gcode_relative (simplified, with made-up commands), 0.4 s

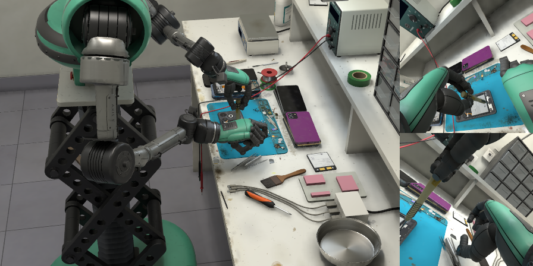R 398 -94 815, 62 1 -79, 79 2 62, 16, tips 17 25 106, 17 68 107, 6 44 74, -10 41 66, -21 39 60. L 355 7 888, 2 6 -100, -96 -27 -3, 5, tips 14 -38 124, 24 -57 125, 7 -58 125, -10 -43 56, -22 -42 51. Base. Camera 75 -1509 1888, 9 81 -58, 99 -12 -1

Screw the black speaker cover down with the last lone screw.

T2 G91 G1 X2.8 Y2.4 Z-0.6 A-2.3 B1.7 C-7.0 S0.0
